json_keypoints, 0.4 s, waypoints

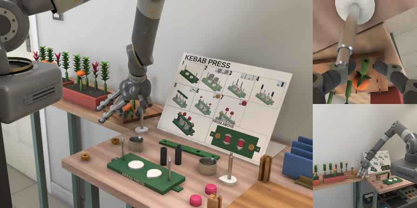R 650 8 42, 30 29 -91, -69 72 0, 30, tips 0 -28 176, 30 121 160, 0 26 178, -30 122 159. Camera -544 -671 583, 85 41 -34, 44 -90 1
{"arm": {"points": [613.6, -26.8, 151.4, 666.9, -9.9, 42.4, 632.2, 26.3, 42.5], "thumb": [0.0, -27.7, 175.6], "index": [30.3, 120.5, 160.2], "middle": [0.0, 25.7, 178.0], "ring": [-30.3, 122.1, 159.4]}}

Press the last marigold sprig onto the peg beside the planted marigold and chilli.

{"arm": {"points": [614.8, -25.9, 165.9, 674.1, -16.1, 56.4, 626.5, 33.5, 56.7], "thumb": [0.0, -37.5, 175.6], "index": [30.3, 124.3, 157.8], "middle": [0.0, 34.7, 178.0], "ring": [-30.3, 124.5, 157.9]}}
